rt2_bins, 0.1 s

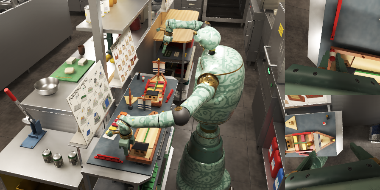R 427 -400 1178, 25 4 -97, 18 -98 0, 110. L 439 563 981, 0 0 -100, 0 -100 0, 22. Base. Camera 67 1542 2081, 22 -79 -57, -97 -26 -2

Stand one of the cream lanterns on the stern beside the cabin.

0 128 128 128 128 128 128 0 128 128 128 128 128 128 179 128 128 128
